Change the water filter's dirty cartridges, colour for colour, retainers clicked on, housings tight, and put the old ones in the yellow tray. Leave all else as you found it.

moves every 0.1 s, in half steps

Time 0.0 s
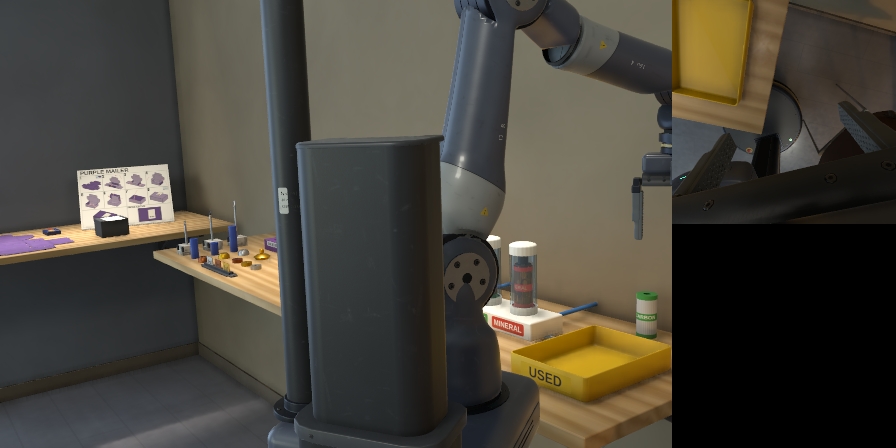C509 R628557518500600500589500455110e556466490

hold
B501503498
B504510491
B508519482
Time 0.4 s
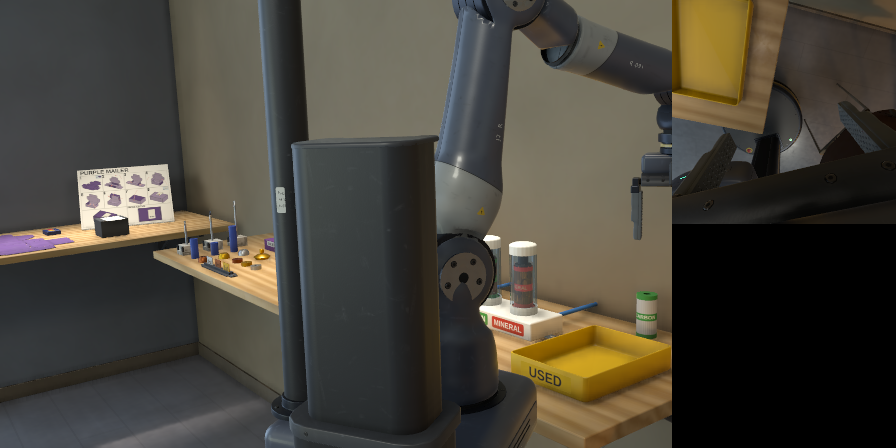C509 R628557518500600500589500454110e555466491

B513529473
B517538465
B520545458
B523550452
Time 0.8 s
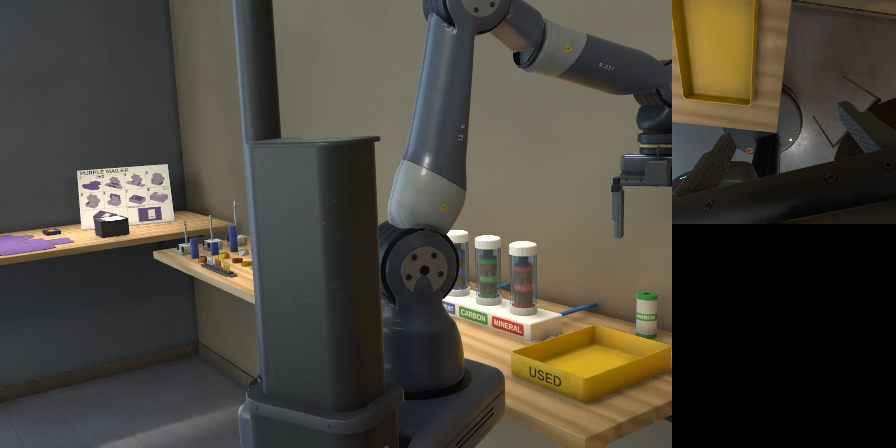C509 R621557522500600500583500444110e547466502

B525555448
B527559444
B528561443
B529561442
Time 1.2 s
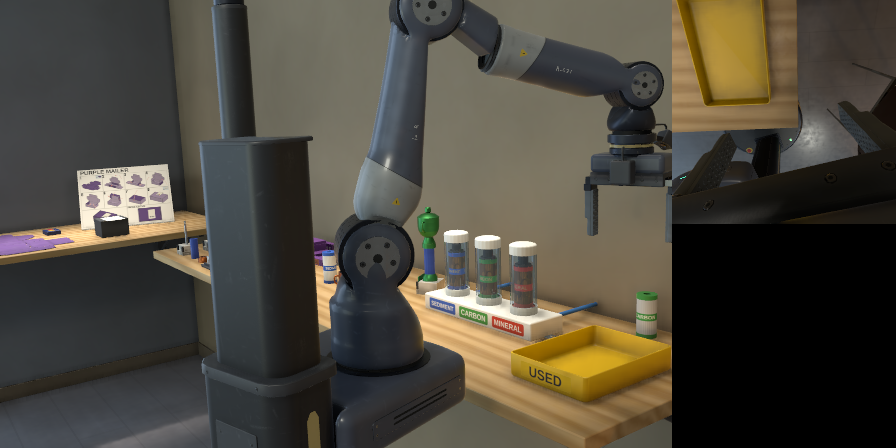C509 R611557528500600500572500431110e536466520

R500500500 B529560443
B527557446
B524552451
B520546457
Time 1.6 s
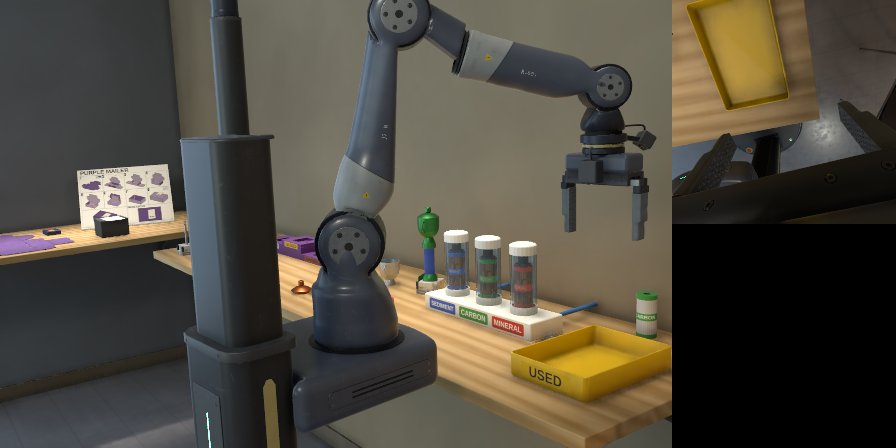C509 R605557535500600500562500421110e528466540

B517540463
B514532470
B510522479
B506512488
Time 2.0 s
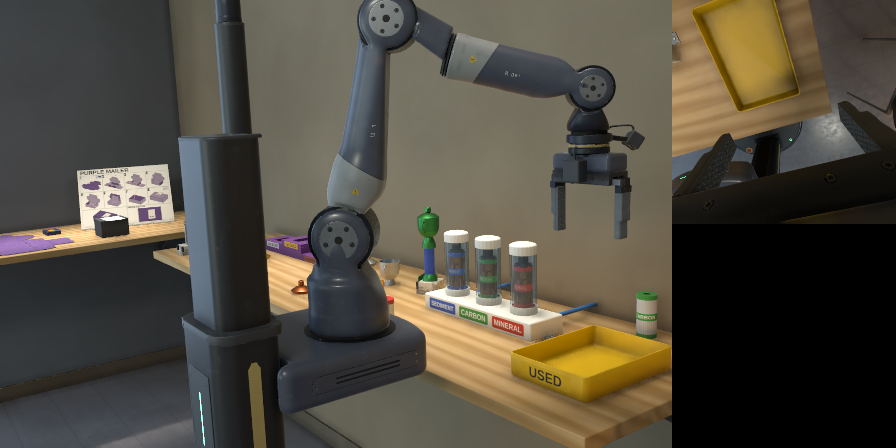C509 R601557540500600500554500416110e525466552

hold
hold
hold
hold
hold
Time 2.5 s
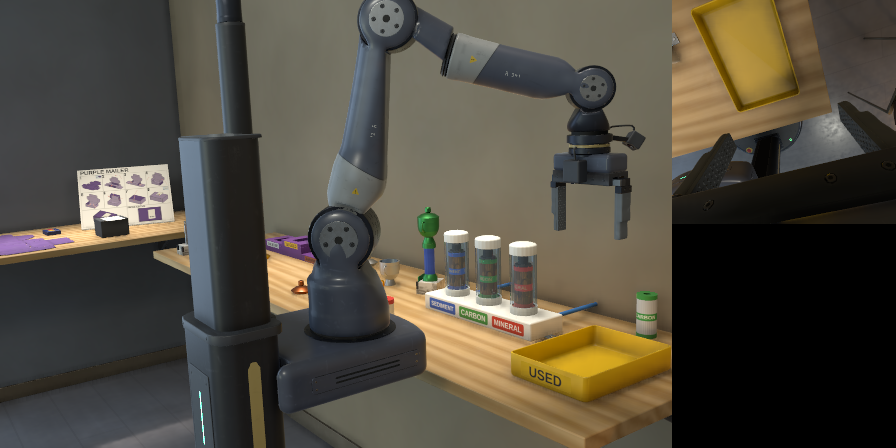C509 R601557539499600500553500415110e525466553

R500484504500514500500
R497472514500530500500
R497474543500552500500
R497486574500572500470
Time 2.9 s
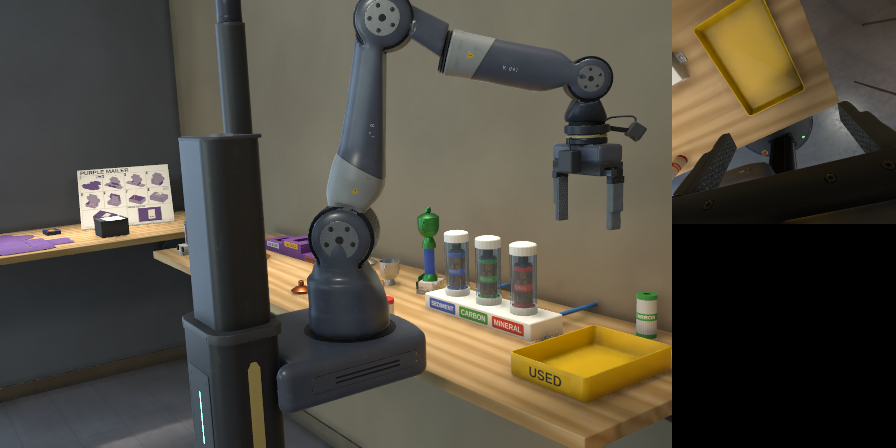C509 R600552544500600500533500406110e522466554

R496502598500586500500
R494518611502598501500
R495526618502604501500
R495526618502604501500
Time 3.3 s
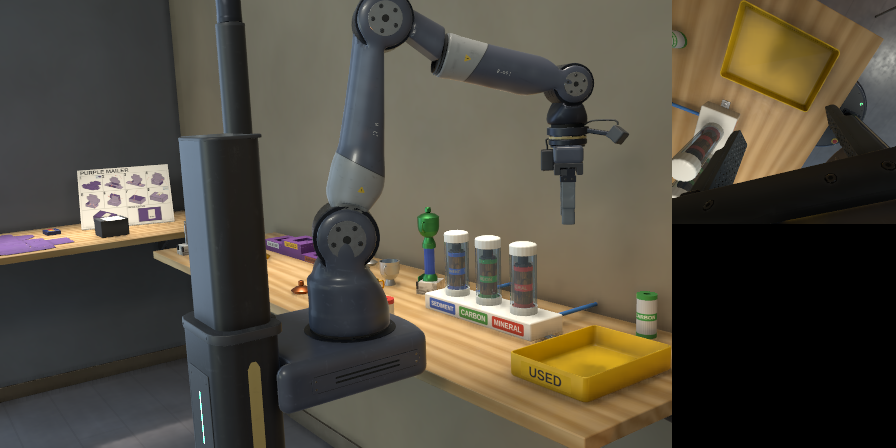C509 R599555567499600499464499407081e522466559

R494526615501602498500
R494526615501604498500
R495526614502602501500
R496526616502604501500
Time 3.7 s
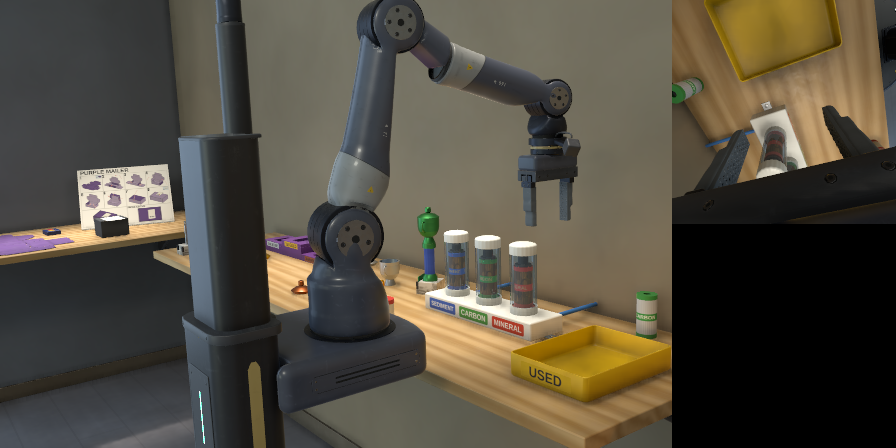C509 R598560588500600499414499449080e526467566

R494526615503604499500
R493526613503602499500
R495526609502598501500
R497524601500590500500
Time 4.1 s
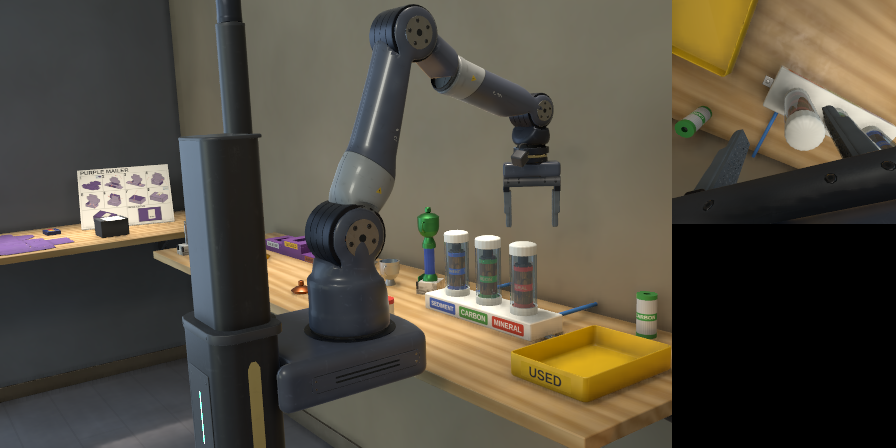C509 R596566616500600500405500531080e533471576

R496516576500568500500
R496508545503544499500
R497504519503522499500
hold
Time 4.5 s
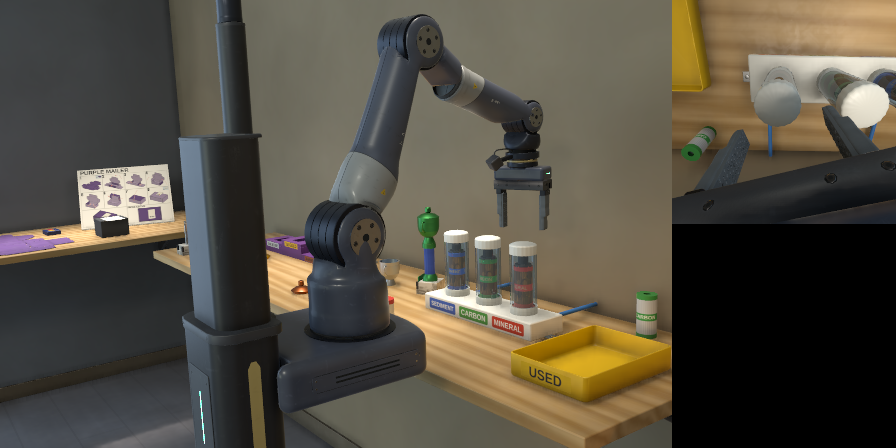C509 R595569628500600500422500562080e536474582

hold
hold
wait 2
R500498496
R500496496
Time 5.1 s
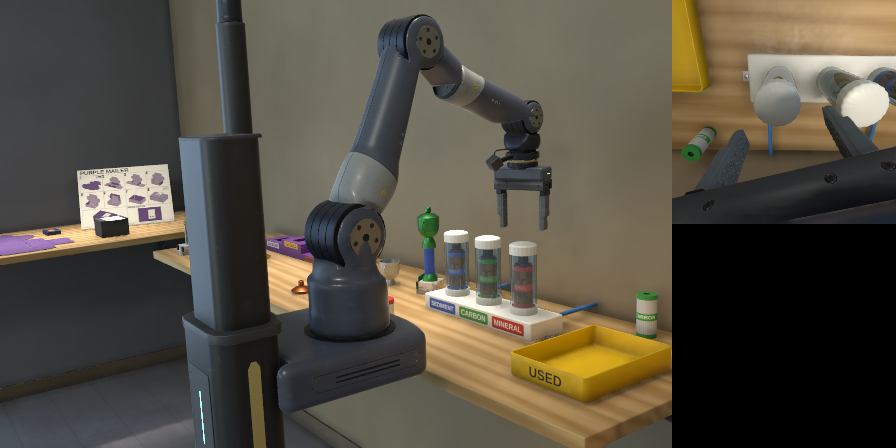C509 R596569628500600500422500563080e535474582

hold
hold
hold
R496516491
R492536485500502500500
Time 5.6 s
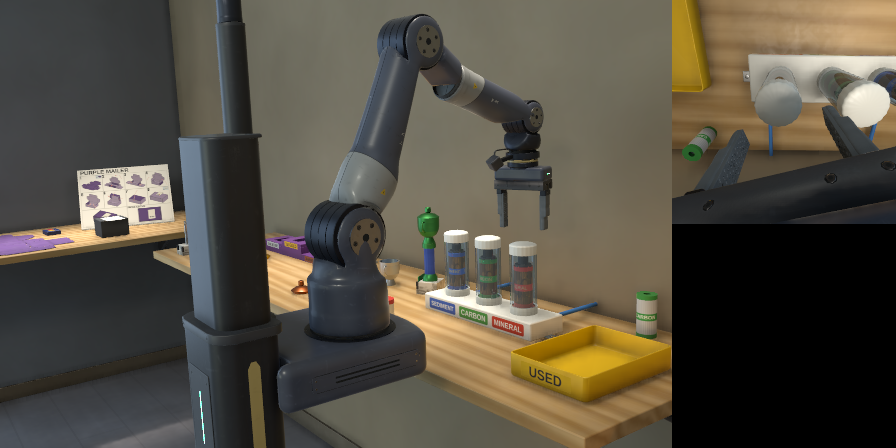C509 R596569628500600500422500563080e535473582

R492558485
R496570489500502500492
R499566493
R499548497
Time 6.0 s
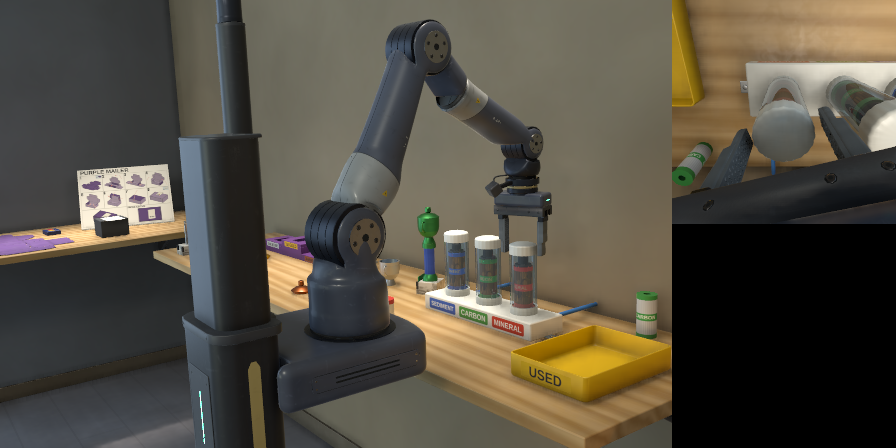C509 R595584625500600500423500564072e540476584

R498524499
R496506498500500500460
R499498497500500500460
R499498497500500500460
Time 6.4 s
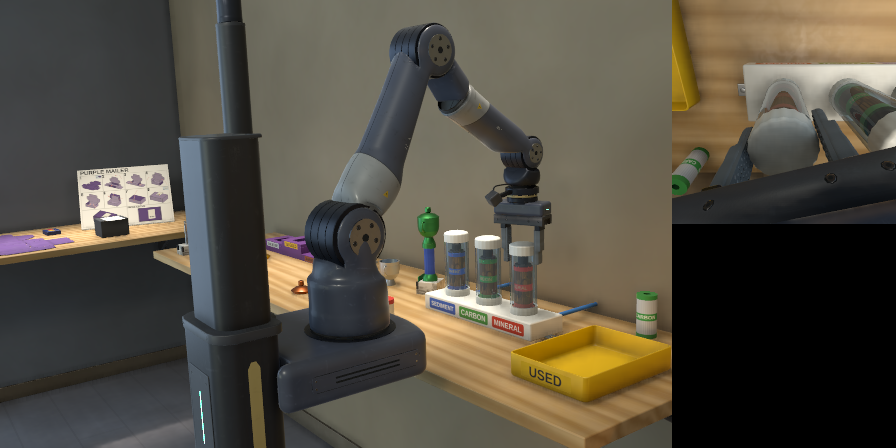C509 R594587625500600500423500564057e541477585

R498498499500500500490
R500498500500500500490
R498498499500500500490
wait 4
R500498500500492500500
R500498500501486498500
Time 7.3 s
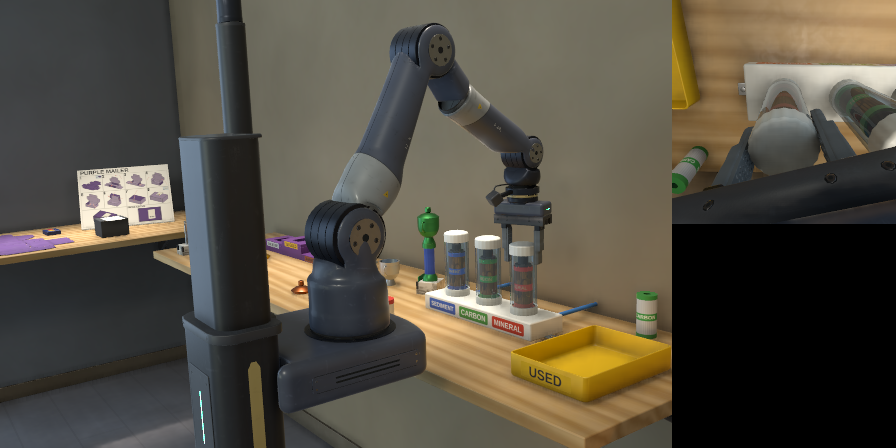C509 R594587625500600500422500562056e541477585

R500498500501488498500
hold
hold
R498498499501448498500
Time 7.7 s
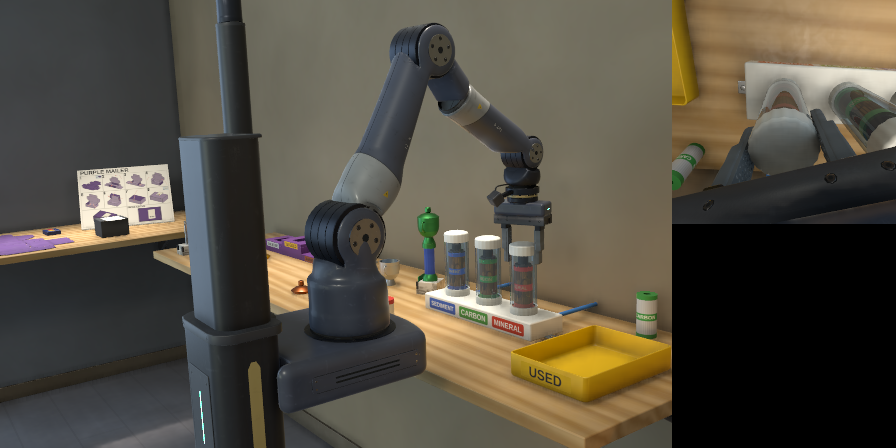C509 R594587625500600500420500560056e541477585

R498498499501400498500
R498498499501382498500
R498496499501380498500
R498496499501380498500
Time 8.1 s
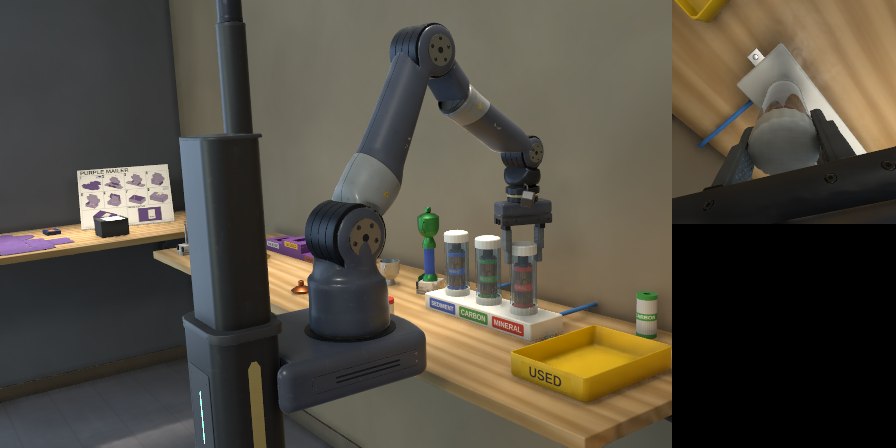C509 R595587625500600500402500483056e541477585

R498496499501384498500
R498496499501382498500
R498496499501380498500
R498496499501382498500
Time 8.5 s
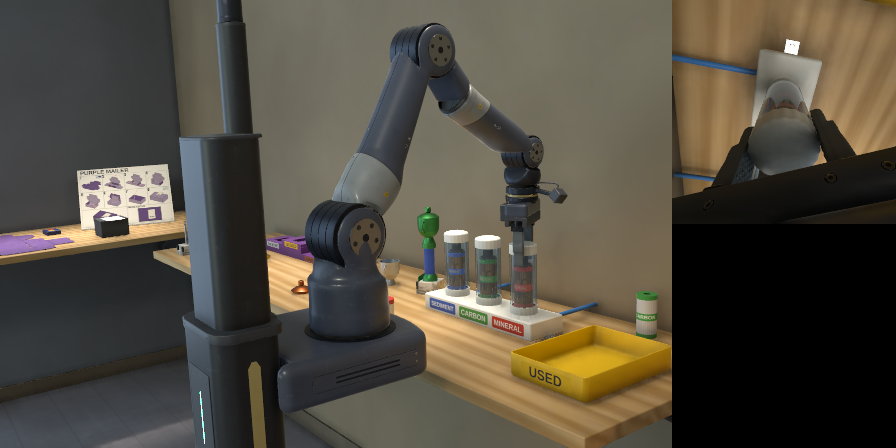C509 R595587625500600499461499408056e541477585

R498496499501384498500
R498496499503382499500
R496496498503382499500
R496496498503382499500
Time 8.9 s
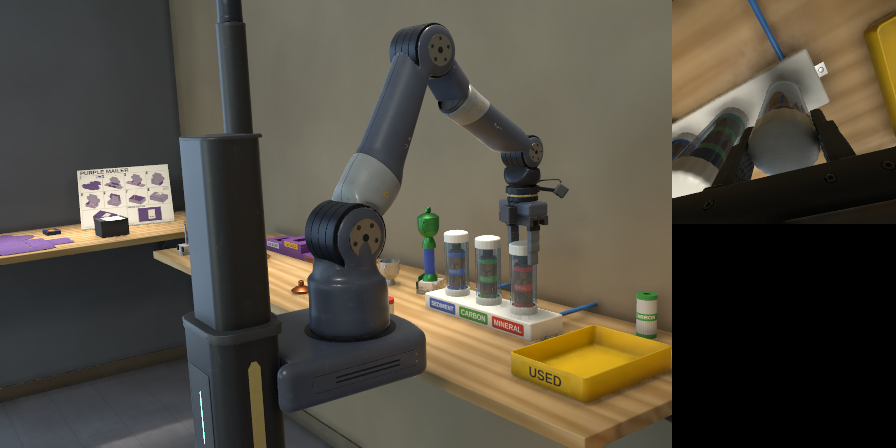C509 R595587625500600499546500411056e541477585

R496496498502384501500
R496494498502382501500
R496494498502382501500
R497494496502382501500
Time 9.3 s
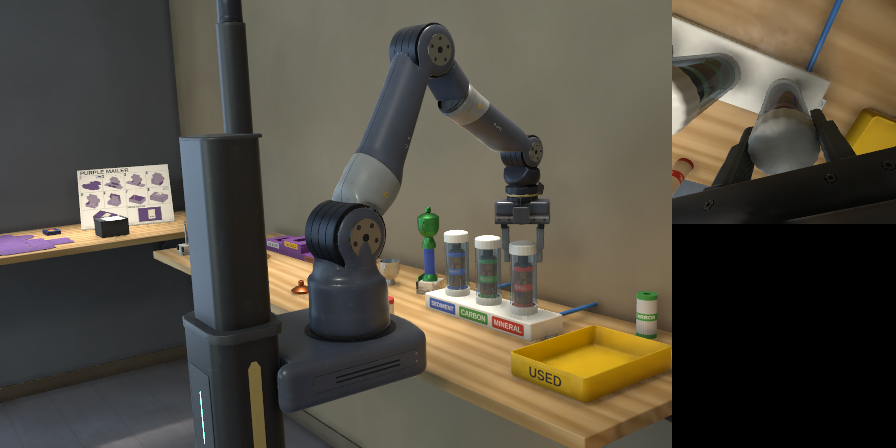C509 R595587625500600500598500480056e541477585

R497494496500380500500
R497494496500384500500
R499494497500384500500
R499494497500384500500
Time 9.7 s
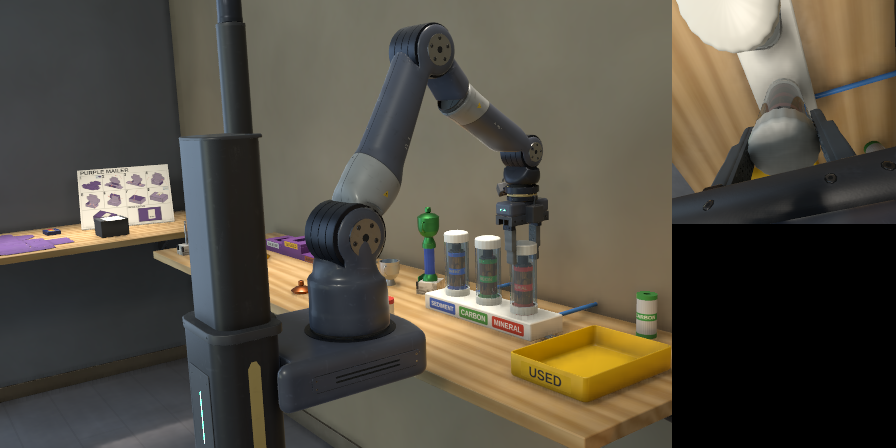C509 R594587625500600500578500563056e541477585

R499494497500384500500
R499494497500382500500
R499494497500382500500
R499492497500380500500
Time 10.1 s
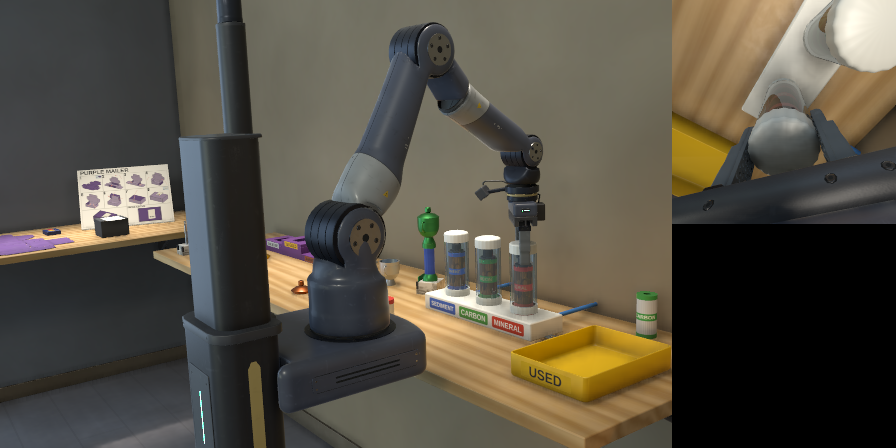C509 R594586625500600500501500600056e541477585

R499492497501390498500
R499492497500430500500
R499494497500476500500
hold
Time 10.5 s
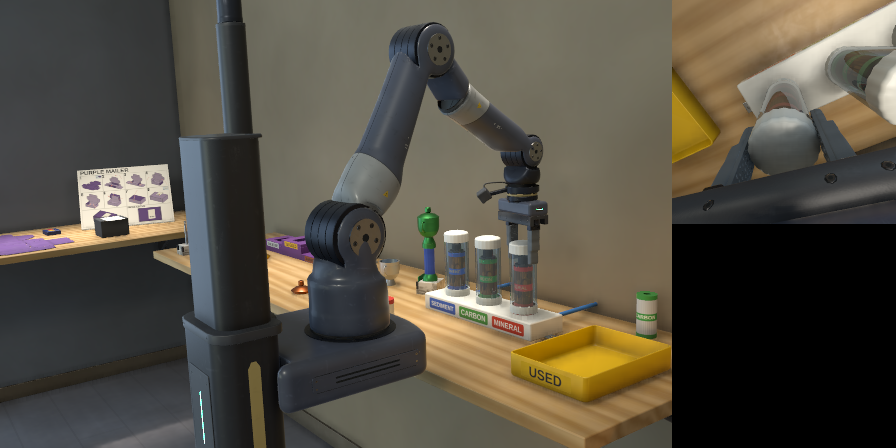C509 R594586625500600500460500592056e541477585

hold
R498496499500500500510
R498500499500508500500
R499502497500550500500
